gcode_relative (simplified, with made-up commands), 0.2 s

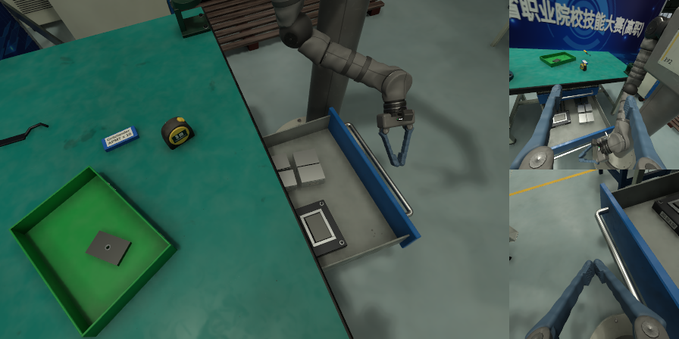R 433 101 572, 72 1 -69, 2 -100 0, 0. L 445 123 1096, -22 -93 -30, -97 23 0, 124. Camera 850 -355 1351, -52 0 -85, 13 99 -8

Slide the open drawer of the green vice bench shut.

T1 G91 G1 X0.3 Y-7.1 Z-9.1
